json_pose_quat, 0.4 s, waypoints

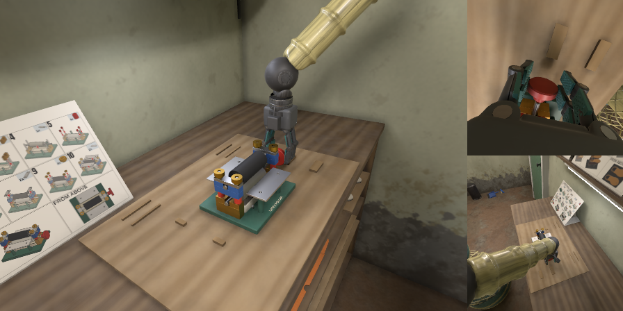R 704 -405 65, -1 0 -100, -98 19 1, 53. Base. Camera 519 302 464, 38 -79 -48, -91 -40 -5
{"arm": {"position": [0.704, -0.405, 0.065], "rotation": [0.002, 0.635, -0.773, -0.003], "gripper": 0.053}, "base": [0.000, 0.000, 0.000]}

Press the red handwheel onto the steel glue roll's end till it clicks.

{"arm": {"position": [0.705, -0.398, 0.066], "rotation": [0.000, 0.638, -0.770, 0.003], "gripper": 0.044}}
